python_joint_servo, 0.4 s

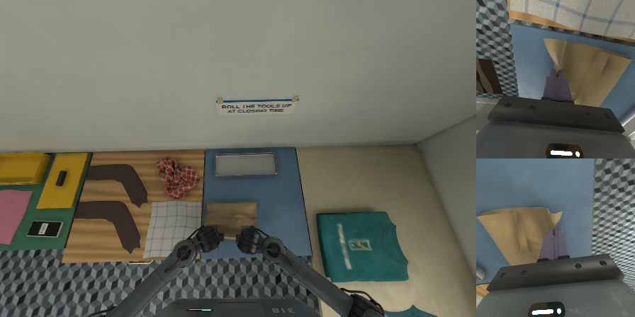R joints -13 20 -51 109 -19 -85 -18, 171 -37 63, 0 0 -100, -100 -1 0, 3. L joints -23 23 -39 114 -16 -82 -30, 177 102 59, 0 0 -100, 100 1 0, 3. Torso joints 611. Base. Head 0 69. Camera 216 0 919, 36 0 -93, 0 -100 0
right.servo_j([-0.234, 0.341, -0.893, 1.904, -0.335, -1.491, -0.308])
right.gripper.move(0.003)
left.servo_j([-0.393, 0.401, -0.683, 1.983, -0.273, -1.423, -0.519])
left.gripper.move(0.003)
torso.move(0.611)
base.move(0.000, 0.000, 0.000)
head.move(0.002, 1.200)

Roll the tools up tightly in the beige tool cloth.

right.servo_j([-0.254, 0.123, -0.618, 1.960, -0.407, -1.697, -0.549])
right.gripper.move(0.006)
left.servo_j([-0.379, 0.152, -0.427, 2.042, -0.370, -1.640, -0.744])
left.gripper.move(0.006)
